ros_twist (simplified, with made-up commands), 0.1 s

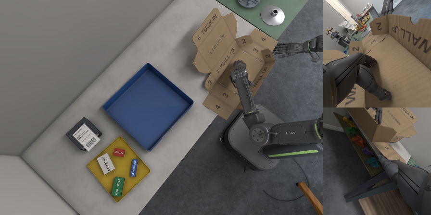R 301 -238 820, 4 2 -100, 90 43 4, 23, tips 47 87 63, 22 118 85, 4 128 87, -15 121 83, -33 103 72. L 449 43 853, 2 -3 -100, -22 98 -3, 81, tips 14 8 103, 18 -89 104, 3 -89 106, -10 -90 102, -23 -87 86. Base. Camera 438 705 1986, 17 -20 -96, -76 -65 1

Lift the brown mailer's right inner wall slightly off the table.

right_twist: {linear: {x: 0.033, y: -0.031, z: 0.095}, angular: {x: -0.08, y: 0.14, z: 0.35}}
right_gripper: {position: 0.024}
right_thumb: {thumb_x: 0.000, thumb_y: 0.000, thumb_z: 0.000}
right_index: {index_x: 0.000, index_y: 0.000, index_z: 0.000}
right_middle: {middle_x: 0.000, middle_y: 0.000, middle_z: 0.000}
right_ring: {ring_x: 0.000, ring_y: 0.000, ring_z: 0.000}
right_little: {little_x: 0.000, little_y: 0.000, little_z: 0.000}
left_twist: {linear: {x: 0.000, y: 0.000, z: 0.000}, angular: {x: 0.00, y: 0.00, z: 0.00}}
left_gripper: {position: 0.081}
left_thumb: {thumb_x: 0.000, thumb_y: 0.000, thumb_z: 0.000}
left_index: {index_x: 0.000, index_y: 0.000, index_z: 0.000}
left_middle: {middle_x: 0.000, middle_y: 0.000, middle_z: 0.000}
left_ring: {ring_x: 0.000, ring_y: 0.000, ring_z: 0.000}
left_little: {little_x: 0.000, little_y: 0.000, little_z: 0.000}
cmd_vel: {linear: {x: 0.000, y: 0.000}, angular: {z: 0.00}}
